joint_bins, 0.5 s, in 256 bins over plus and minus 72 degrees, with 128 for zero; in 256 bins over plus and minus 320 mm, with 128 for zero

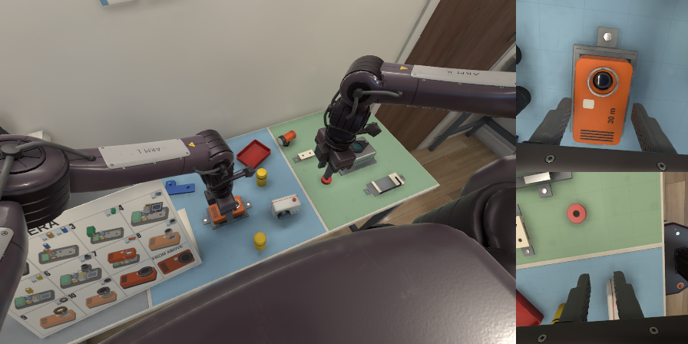R joints 96 82 -110 119 -77 -7 44, 362 -361 166, 0 0 -100, -99 13 0, 25. L joints 84 -8 -121 72 -60 3 -100, 430 -70 49, 0 1 -100, -100 4 0, 66. Torso joints 872. Base. Camera 119 -34 717, 49 -23 -84, -43 -90 0

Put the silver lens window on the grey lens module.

128 128 128 128 128 128 128 59 152 147 142 174 110 132 177 98 128 128 128 128
